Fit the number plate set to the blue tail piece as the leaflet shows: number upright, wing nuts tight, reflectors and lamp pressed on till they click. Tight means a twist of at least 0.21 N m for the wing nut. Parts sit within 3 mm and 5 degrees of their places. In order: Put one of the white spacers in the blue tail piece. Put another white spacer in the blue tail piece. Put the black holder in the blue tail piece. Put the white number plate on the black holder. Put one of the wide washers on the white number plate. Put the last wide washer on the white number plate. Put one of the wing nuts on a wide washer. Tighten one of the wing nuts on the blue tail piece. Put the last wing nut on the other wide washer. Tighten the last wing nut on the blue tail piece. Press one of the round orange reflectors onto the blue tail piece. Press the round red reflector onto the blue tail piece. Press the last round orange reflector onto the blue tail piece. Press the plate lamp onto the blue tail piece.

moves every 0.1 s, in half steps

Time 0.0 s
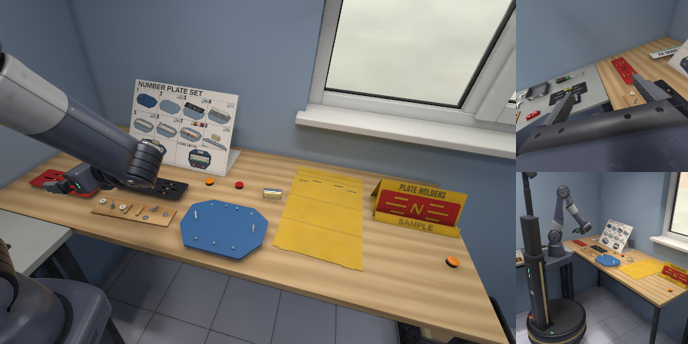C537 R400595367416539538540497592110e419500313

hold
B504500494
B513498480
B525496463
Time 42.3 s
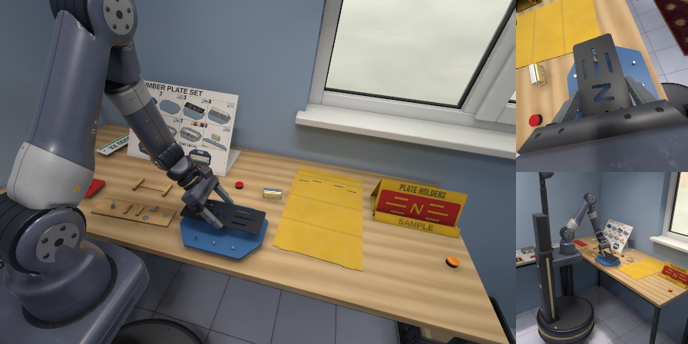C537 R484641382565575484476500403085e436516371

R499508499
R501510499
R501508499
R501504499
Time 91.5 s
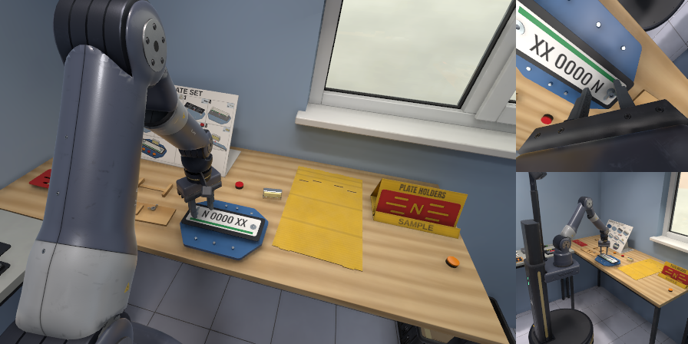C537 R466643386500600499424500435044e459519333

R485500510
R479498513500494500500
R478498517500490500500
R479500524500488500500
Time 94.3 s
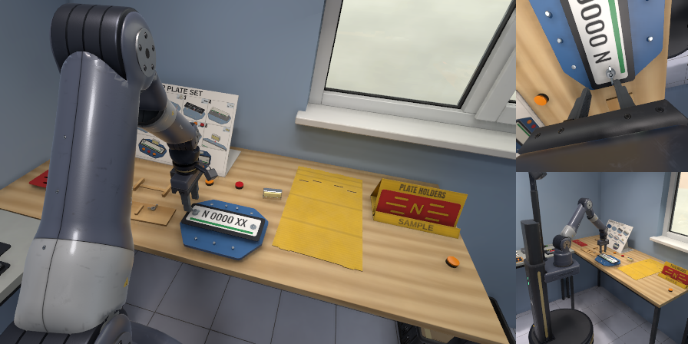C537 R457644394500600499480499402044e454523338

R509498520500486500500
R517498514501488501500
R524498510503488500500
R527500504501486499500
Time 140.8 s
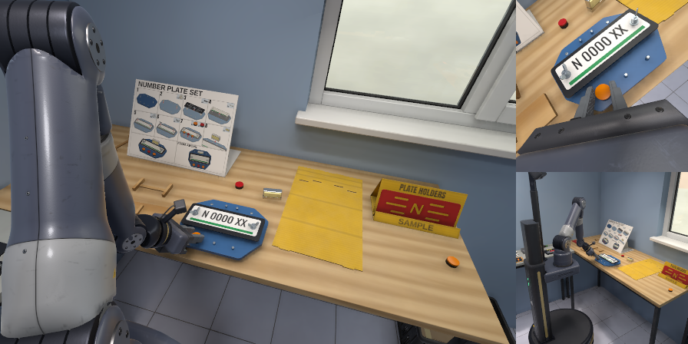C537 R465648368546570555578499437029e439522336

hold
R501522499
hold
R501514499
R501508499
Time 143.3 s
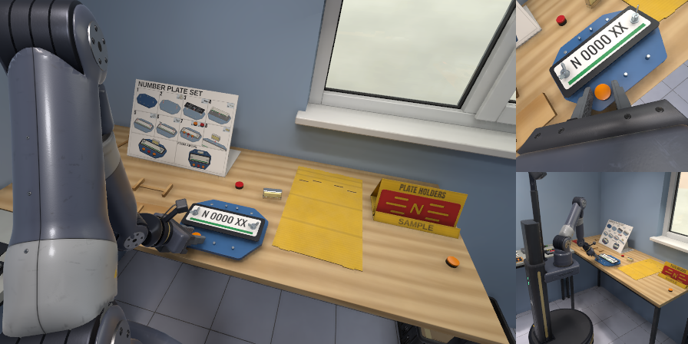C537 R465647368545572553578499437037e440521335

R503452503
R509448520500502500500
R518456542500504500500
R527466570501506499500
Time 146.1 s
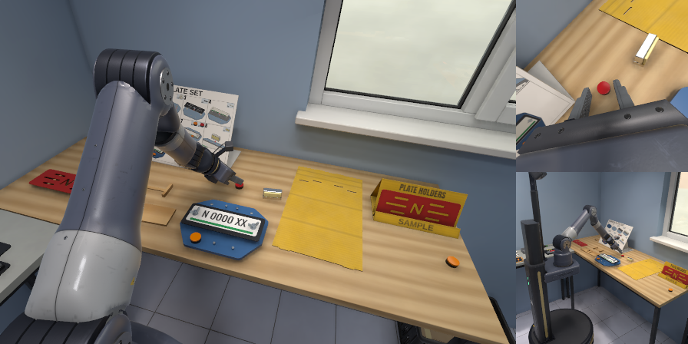C537 R489646430554571546565500424043e455537350

R519524515
R514520511
R509520506
R504518501
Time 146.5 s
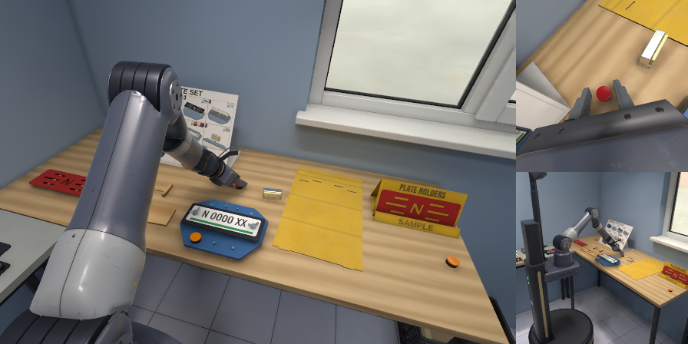C537 R492651433554571546565500424043e457542353

R501514499
R501510499
hold
hold
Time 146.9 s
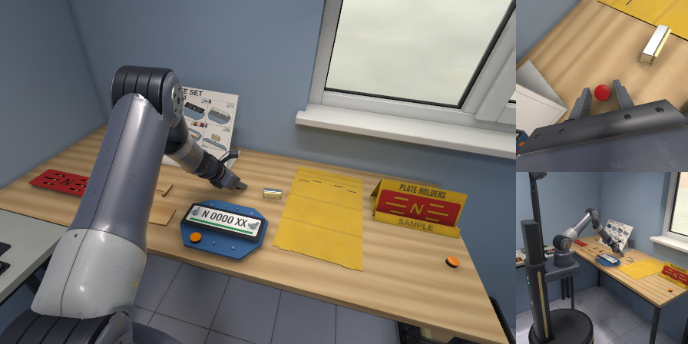C537 R492653433554571546565500424043e457544355

hold
R500500497500500500460
R500500497500500500460
R499498499500500500463
hold
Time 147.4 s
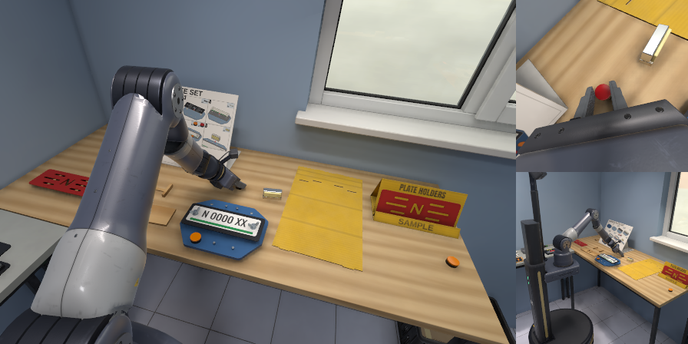C537 R492654433554571546565500424029e457544355

R501498499
hold
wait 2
R500472497
R498448493
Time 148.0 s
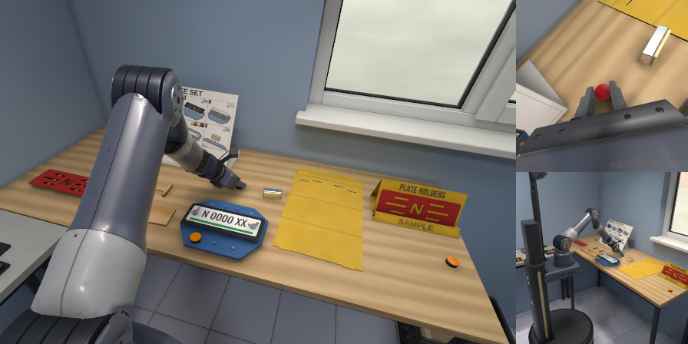C537 R492652433554571546565500424029e457543354

R492442468500498500500
R486448437500496500500
R480454408500494500500
R476464390500492500500
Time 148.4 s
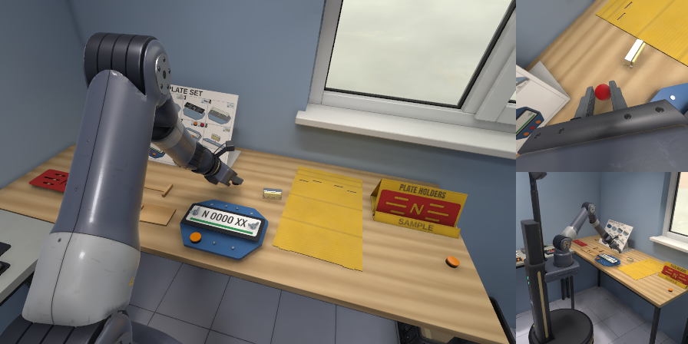C537 R489640420552571548567500426029e455529344

R474476380500492500500
R473486379499492501500
R473494376497490500500
R473498376499490499500
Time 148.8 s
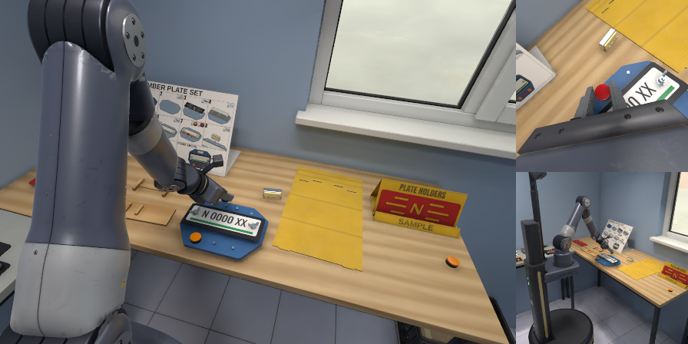C537 R483636394549571551573500431029e453517331

R473502379500492500500
R476506384500494500500
R479510396500494500500
R480516417
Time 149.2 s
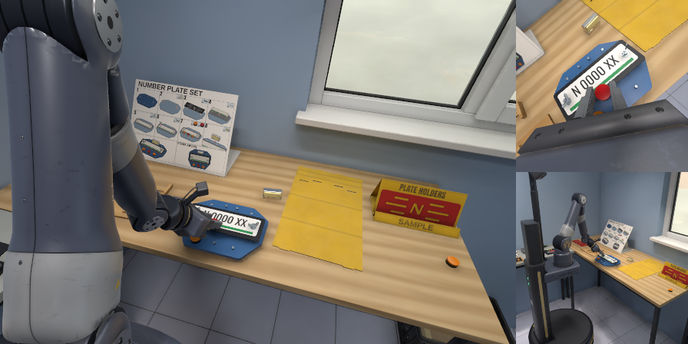C537 R477637369546571554577500436029e450512325

R486526439497496500500
R491530461
R497520480500500500500
hold
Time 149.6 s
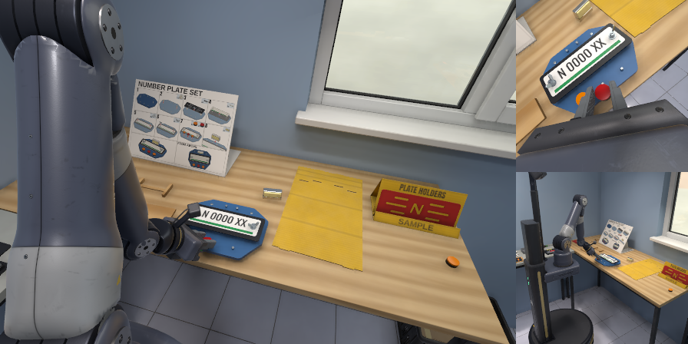C537 R474642360545571554578499437029e448516330

hold
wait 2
R501500499
R503502500
hold
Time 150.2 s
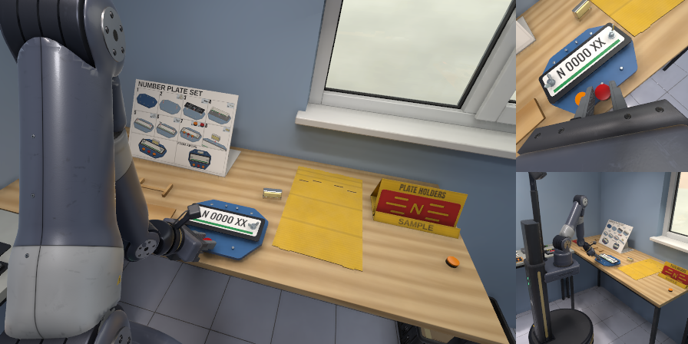C537 R475643360545571554578499437029e448516331

hold
hold
R509502508
R516504518
R517506520
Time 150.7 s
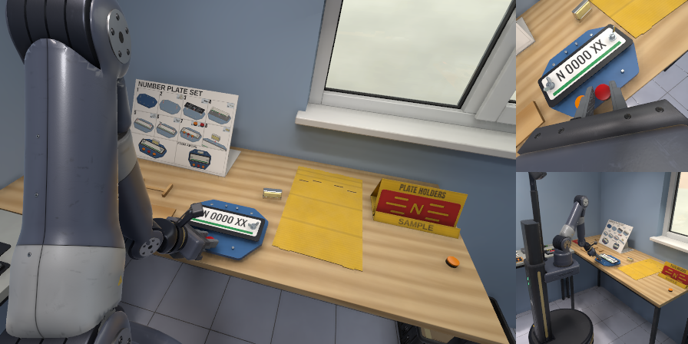C537 R476643362545571554577499437029e450517331

R514506517
R510506513
R506508506
R503506503
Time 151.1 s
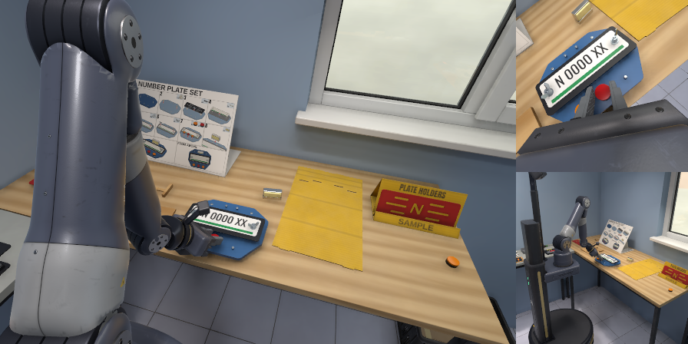C537 R478645365545571554577499437029e452519334

hold
hold
hold
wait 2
R500504497
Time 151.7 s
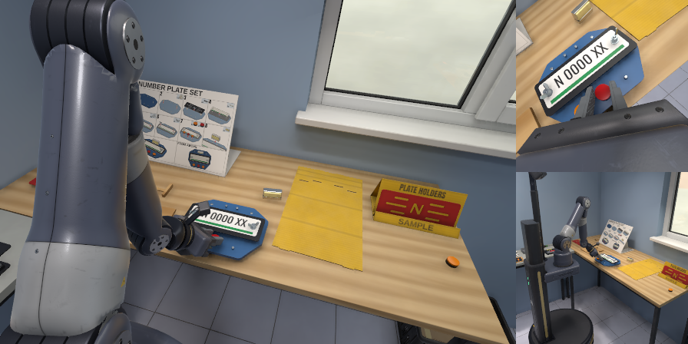C537 R478646365545571554577499437029e452519334

R500508497
R500510497
R501510499
R501510499
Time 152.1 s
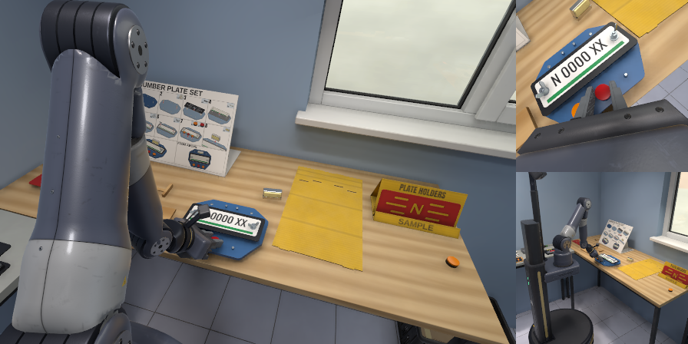C537 R478648365545571554577499437029e452521336

R501510499
hold
R501500499500500500500
R501500499499500501500
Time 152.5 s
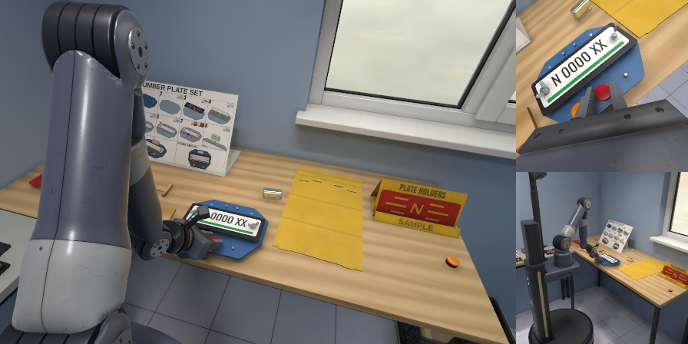C537 R478648365545570555577500437029e452522337

hold
hold
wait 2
R501508499497500500500
R501514499
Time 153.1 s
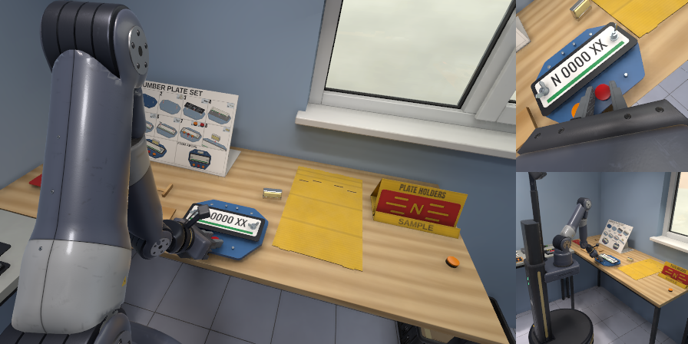C537 R478648365545571554577499437029e452522337

R501518499
R501522499
R501522499
hold
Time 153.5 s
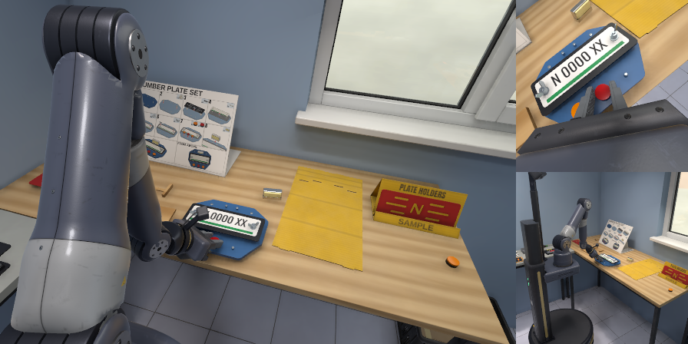C537 R478648365546569555577499437029e452523338

R501524499
R501522499
R501514499
R501508499
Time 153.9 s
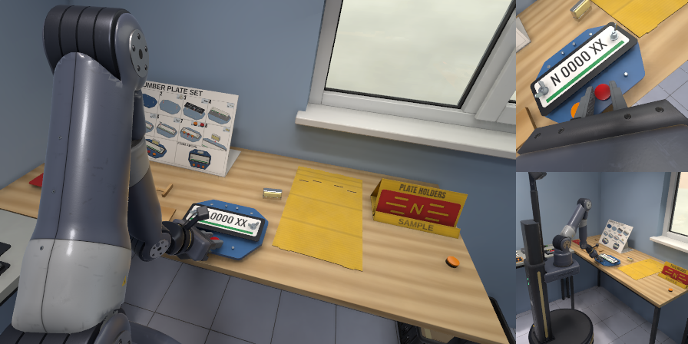C537 R478648365546570555577499437029e452523338

R501502499
R501498499
R501496499
hold
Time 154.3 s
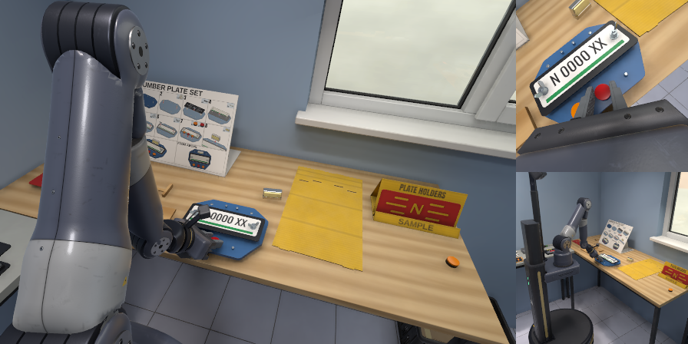C537 R478648365545572554577499437029e452522337

hold
R501498499
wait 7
R501500499500500500510
R501500499500500500508
hold
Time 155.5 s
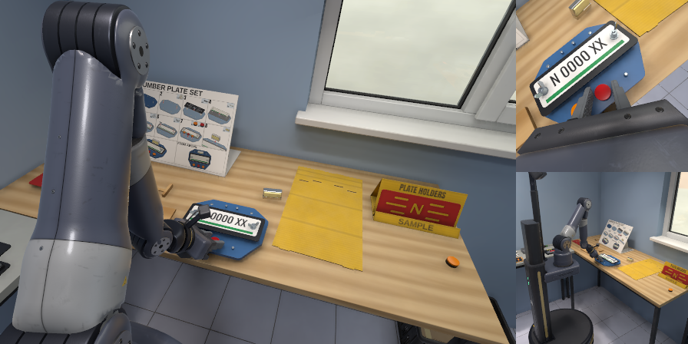C537 R478648365545572554577499437038e453522337

hold
hold
hold
R501472499500500500516
R507448498
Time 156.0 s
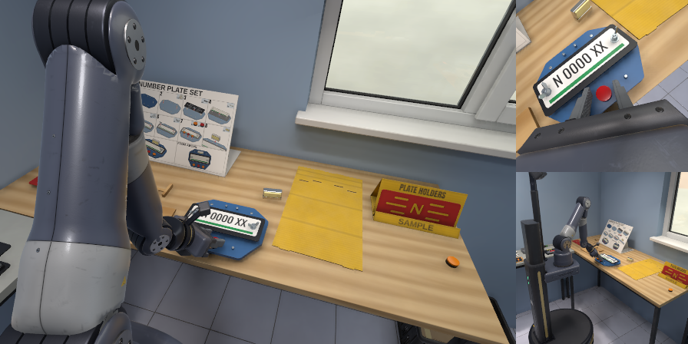C537 R479644365545572554577499437045e452519334

R534444497500504500500
R568454496501506499500
R599462496501508499500
R617468494501512499500
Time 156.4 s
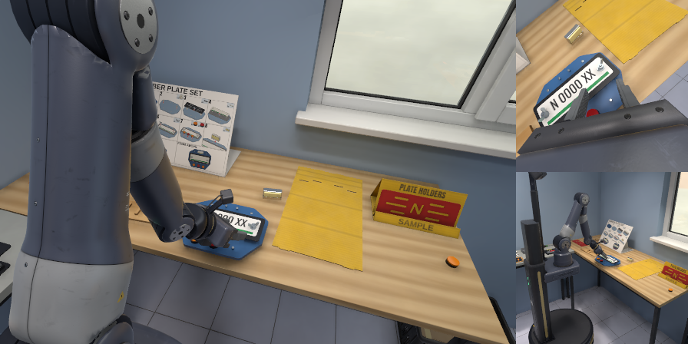C537 R495635364548571552574499433053e461510321

R627472492501514499500
R627476492501514499500
R627480492503516497500
R627484492503518497500
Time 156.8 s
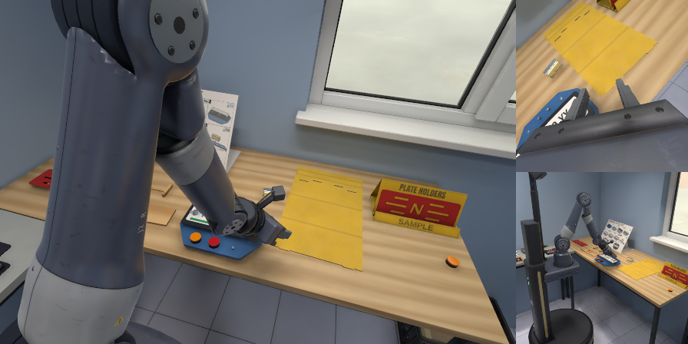C537 R523630363554570547566499425053e475509313

R626488494501518499500
R626490494500518497500
R627494492501520496500
R626496494503520497500
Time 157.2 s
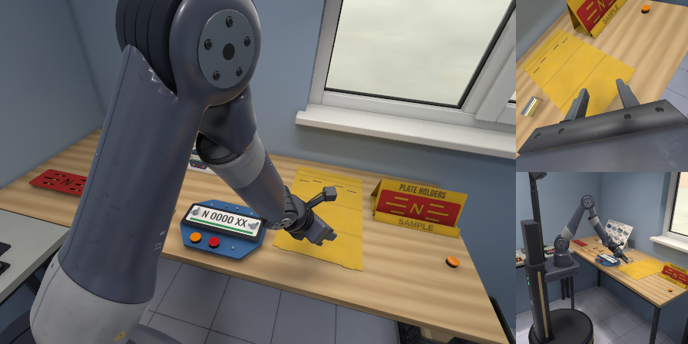C537 R551628361561569539555499416053e486512311

R626498494503520497500
R626502494503520497500
R623506494501518496500
R623508494500518497500
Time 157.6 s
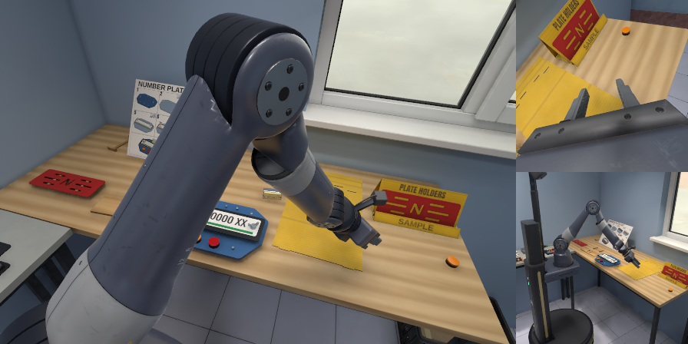C537 R579629360568567531542499409053e499520312

R624512495500518497500
R623518497503518497500
R622522495503518497500
R622526495500516497500
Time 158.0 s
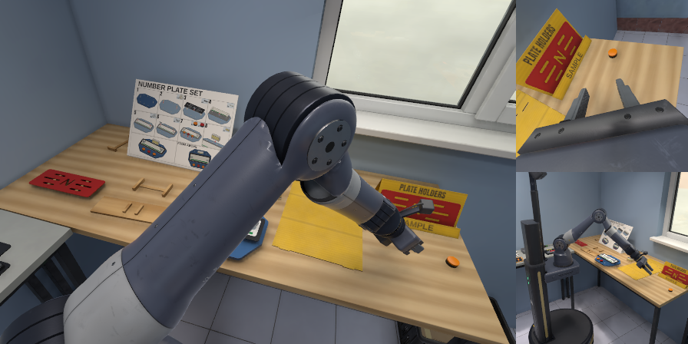C537 R607634359572565522530500405053e512533314

R619530495500514497500
R613532495501512499500
R598528497501510499500
R582524499499508499500
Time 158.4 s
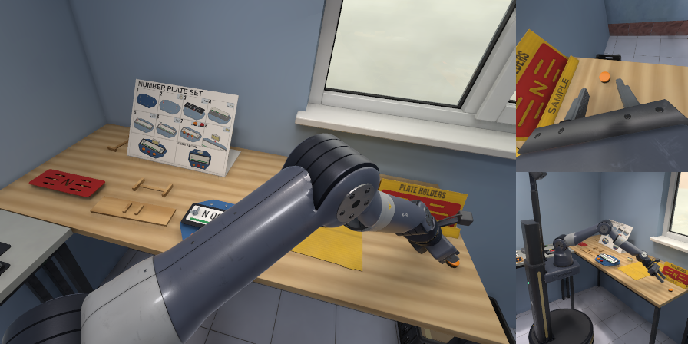C537 R631640358575565516521500402053e525552315

R564520500499506499500
R548518499
R524510501
R506502503
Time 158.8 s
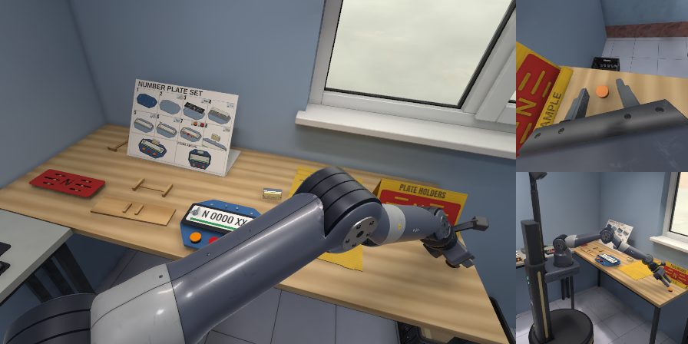C537 R640644357575565514519499402053e530565315

hold
hold
hold
hold
R496498499
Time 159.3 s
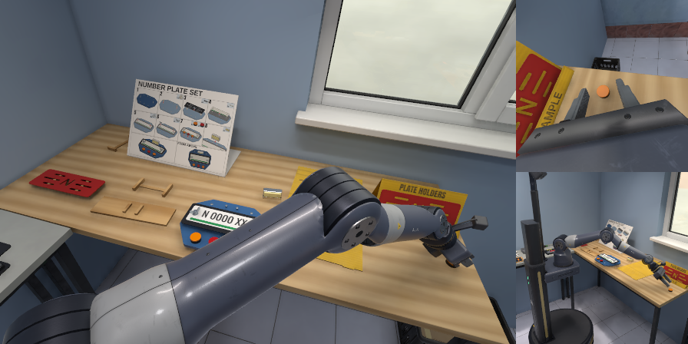C537 R640644358575564514520499402053e530565315

R493496499
hold
hold
hold
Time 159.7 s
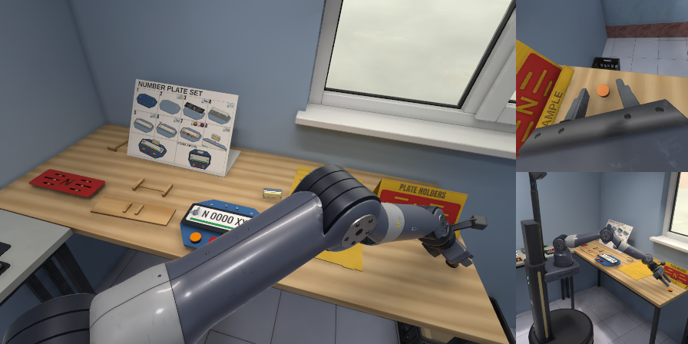C537 R640643358575564515520499402053e530564315

R507512504501502499490
R517524508
R519528510
R514524508
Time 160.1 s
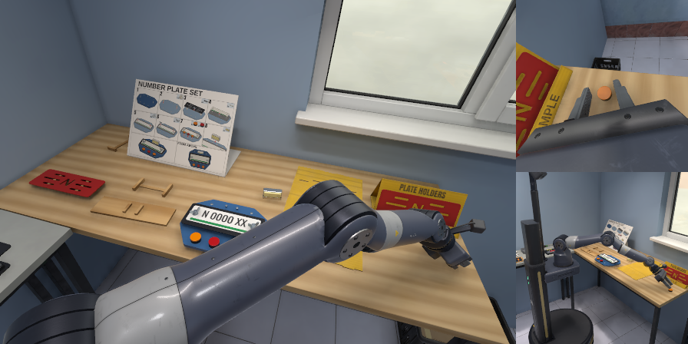C537 R643648360575564514519500402043e531572316

R507522504
R501518501
R500514500
R499512499
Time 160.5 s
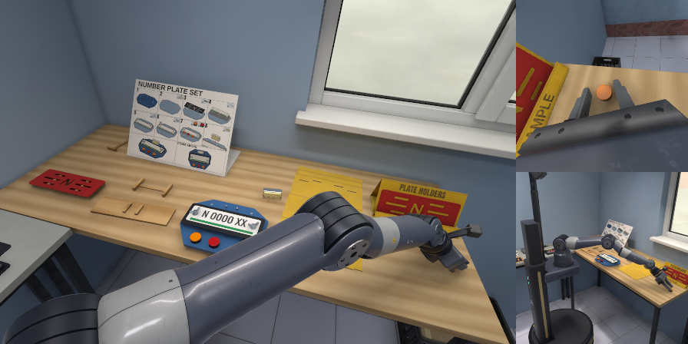C537 R644653360575564514519500402043e532578317

R499506499501500501500
R499498499
hold
hold
R499498499500500500460
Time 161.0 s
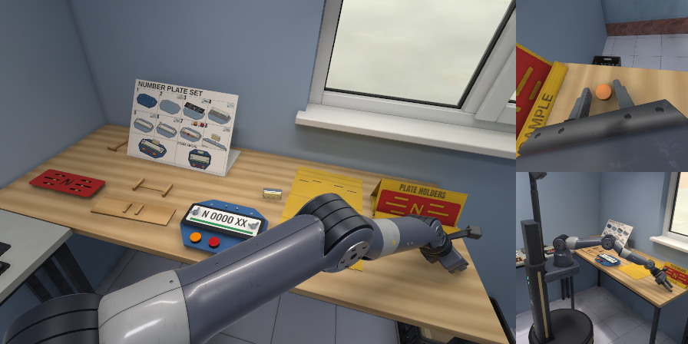C537 R644653360575565515519500402043e532579316

R499498499500500500460
R499498499500500500461
hold
hold
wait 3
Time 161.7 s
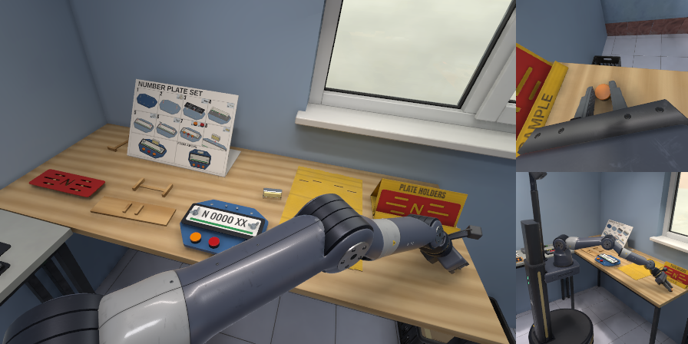C537 R644654360575565514519500402029e532579316

R497472500
R492448500
R465442499500498500500
R433450497500496500500
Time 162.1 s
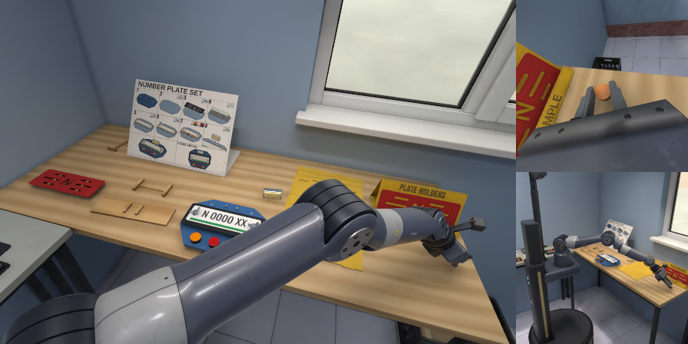C537 R641645360575564515519500402029e530568316

R405456497500496500500
R388460498500496500500
R380462498500494500500
R375466496499492501500
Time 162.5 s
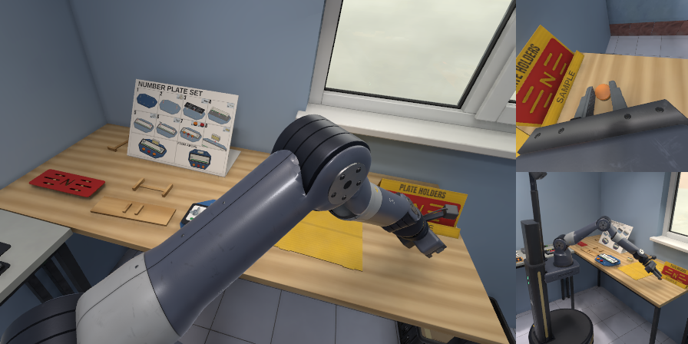C537 R618636360575564518523500403029e519543316

R377474498499492501500
R375480496500492500500
R375484496500492500500
R374486498499492501500
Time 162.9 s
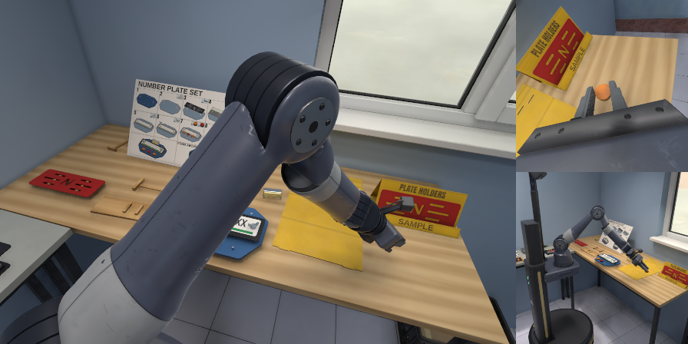C537 R591631359573564523530500405029e506527315

R376492499499492501500
R376496499500490500500
R376500499500490500500
R377502498500492500500
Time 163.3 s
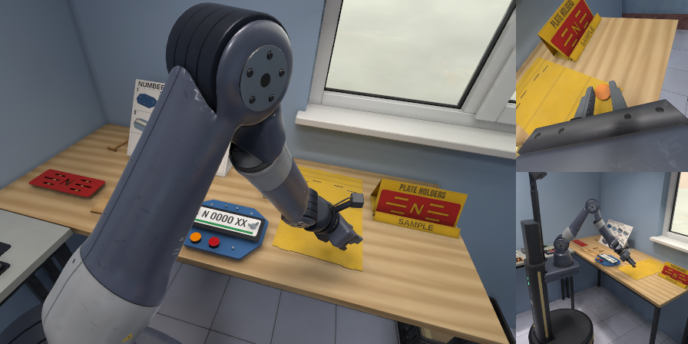C537 R563630359571565528537499407029e493518315

R377504498500492500500
R376508499500490500500
R377512501500490500500
R380516501501492501500
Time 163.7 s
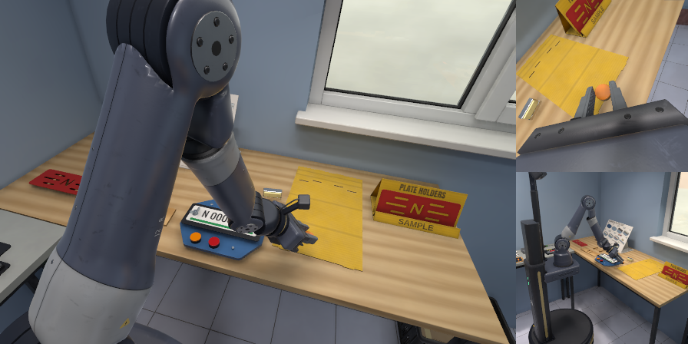C537 R536632358569565532543499410029e480513318

R378520499500492503500
R377524498499492501500
R380528501500494500500
R384530499500494500500
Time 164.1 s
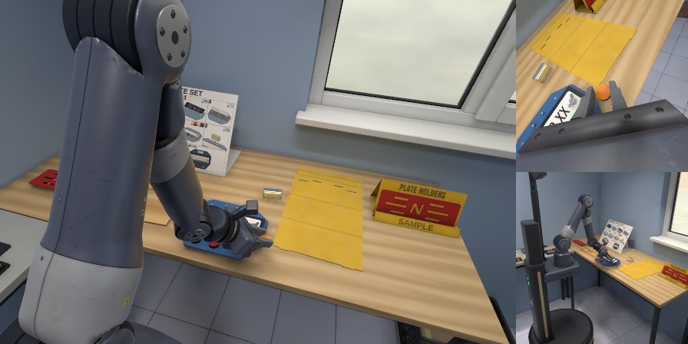C537 R509637358567565536548500412029e466515326

R398528499500494500500
R415522499500496500500
R432518498499498501500
R450514499499498501500
